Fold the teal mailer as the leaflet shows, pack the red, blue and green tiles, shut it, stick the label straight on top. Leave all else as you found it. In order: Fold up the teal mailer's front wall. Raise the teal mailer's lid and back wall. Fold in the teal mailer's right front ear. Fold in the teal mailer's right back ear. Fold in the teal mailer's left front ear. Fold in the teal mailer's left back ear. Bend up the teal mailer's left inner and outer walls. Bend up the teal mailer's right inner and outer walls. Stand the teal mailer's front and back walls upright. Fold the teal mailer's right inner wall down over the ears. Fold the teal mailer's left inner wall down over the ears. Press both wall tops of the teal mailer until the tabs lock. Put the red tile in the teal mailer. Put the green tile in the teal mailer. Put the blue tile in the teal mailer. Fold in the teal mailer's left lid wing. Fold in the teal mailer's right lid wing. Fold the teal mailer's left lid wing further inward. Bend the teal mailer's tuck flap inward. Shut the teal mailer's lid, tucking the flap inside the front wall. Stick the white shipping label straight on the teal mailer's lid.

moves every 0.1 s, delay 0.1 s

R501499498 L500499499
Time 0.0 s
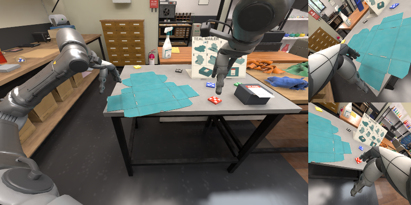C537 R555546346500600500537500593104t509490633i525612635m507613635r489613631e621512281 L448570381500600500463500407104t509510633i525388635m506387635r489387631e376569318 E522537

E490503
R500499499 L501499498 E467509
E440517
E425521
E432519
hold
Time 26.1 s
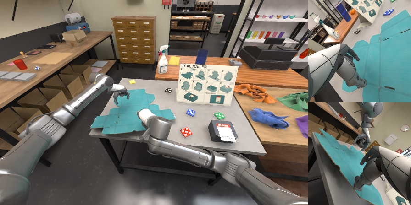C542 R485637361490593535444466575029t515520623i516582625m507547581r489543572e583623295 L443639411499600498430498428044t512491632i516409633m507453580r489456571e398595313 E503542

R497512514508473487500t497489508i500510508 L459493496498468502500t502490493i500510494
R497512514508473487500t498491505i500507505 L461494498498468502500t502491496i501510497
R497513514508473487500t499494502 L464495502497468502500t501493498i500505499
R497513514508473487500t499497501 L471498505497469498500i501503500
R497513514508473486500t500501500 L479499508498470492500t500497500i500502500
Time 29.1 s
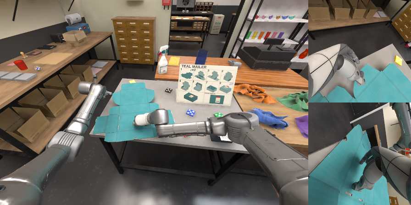C542 R480660377494584555400497493049t511504633i515591635m507547573r489544565e585593320 L414642433563561549578451461017t516472622i518427623m507453580r489456571e414612310 E503542

Rt500503501i501504500m500500502r500500502 L502513503
Rt500501501i501507500m500500505r500499505 L504524506500499499500
Rt500499500i501508500m500500507r500499506 L507526507499498499500e509496507
Rm500500506r500499505 L511521506
Ri502505499 L518512505
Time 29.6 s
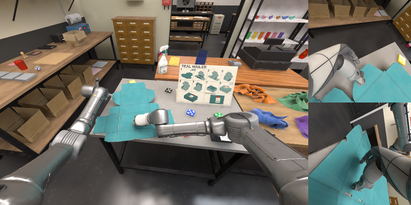C542 R480660377494584555400497493051t511503634i515594636m507547576r489544567e585593320 L415649435563560549578450462017t516472622i518427623m507453580r489456571e417611312 E503542

Ri502505499 L525505502
Ri502505500 L524497500501501501500
Rt500501501i502504500 L517490497501504503500
L510478491503511506500
Ri502501500 L505468485505517510500
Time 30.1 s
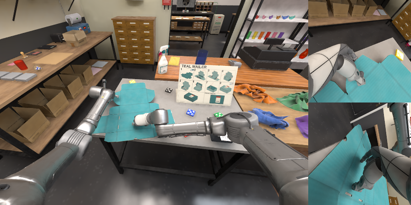C542 R480660376494584555400497493055t511503633i516600635m507547580r489543571e585592320 L425652436562561549578452460017t516472622i517426624m507453580r489456571e421613312 E503542

L503465480507521511500
L502467477508523512500
Rt500502501i502500501 L501471475509524511500
Ri502499501 L501475473509524510500e464499480
Rt500502500 L501478470509525509500i500502500
